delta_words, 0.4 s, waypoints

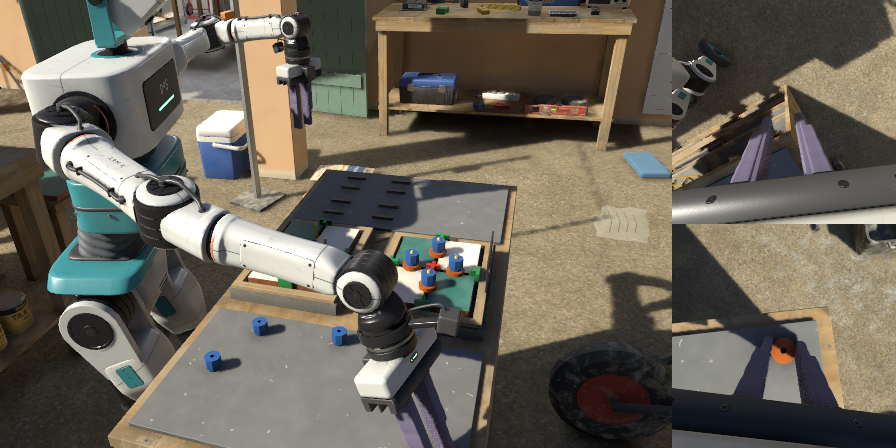R 103 634 519, 33 92 -21, -54 0 -84, 31. L -116 533 1563, 0 100 0, 63 0 78, 29. Camera 659, -2 48 88, 100 4 0

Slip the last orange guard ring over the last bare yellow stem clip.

R left 2 up 17 away 7 close 30 L right 0 tipaway 0
